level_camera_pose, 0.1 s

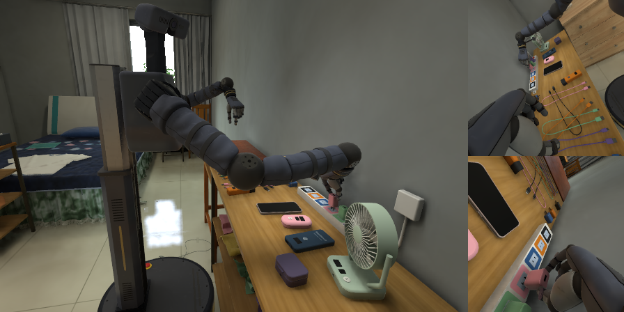R 372 356 759, 40 91 9, -22 0 98, 12, tips 14 32 123, 14 74 125, 7 45 63, -10 43 56, -22 41 51. L -1 170 1248, 0 100 0, -48 0 87, 28, tips 16 -17 124, 15 -76 126, 6 -43 74, -10 -41 65, -22 -39 59. Base. Camera 442, 1 28 96, 100 -3 0
R593589440540591509478500598012t500500500i500500500m500500500r500500500l500500500 L500542562500600500452500587028t500500500i500500500m500500500r500500500l500500500 B500500500

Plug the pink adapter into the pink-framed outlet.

R593589439540591509478500598000t506538479i513441464r500499500 Li501501500
